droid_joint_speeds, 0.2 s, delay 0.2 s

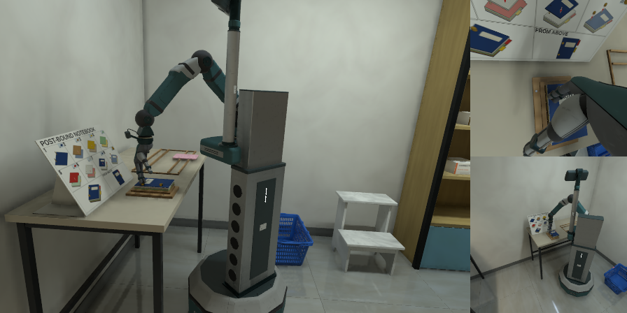R joints -85 36 103 40 84, 67 504 91, -60 0 -80, 80 2 -60, 92, tips 16 -8 124, 20 99 126, 4 100 126. Torso joints 637. Base. Camera -1002 957 477, 73 -64 -25, -65 -76 6

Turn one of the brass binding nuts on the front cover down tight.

[-0.02, 0.06, -0.11, 0.05, 2.09, 0.00, 0.000, 0.000, 0.000, 0.005, -0.072, 0.038, 0.002, 0.006, -0.002, 0.001, 0.000, 0.000, 0.00]
